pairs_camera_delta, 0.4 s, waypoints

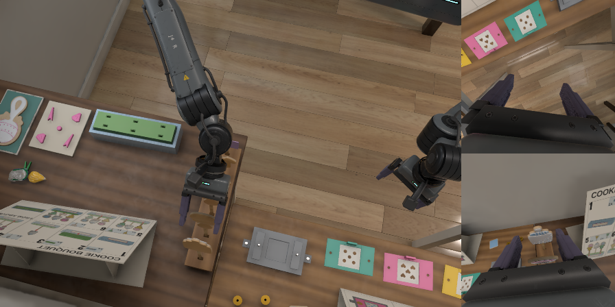R -71 160 916, -19 94 27, -97 -22 8, 69. L 424 91 1009, -11 35 93, -67 -72 19, 94. Base. Camera 1194, 1 -36 -93

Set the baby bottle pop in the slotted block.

R: position x=-10 y=+44 z=+14 | base forward=+0 left=+0 turn_left=+0.0
